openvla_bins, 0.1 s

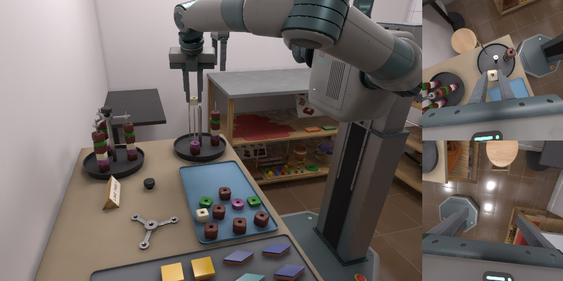R 35 -357 1310, 0 90 44, -25 -43 87, 128. L -56 -140 900, -1 71 71, 100 0 1, 26. Base. Camera 496, 1 -90 -44

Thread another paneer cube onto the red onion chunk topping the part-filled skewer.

128 128 128 128 128 128 255 128 130 129 128 128 128 49 128 128 128
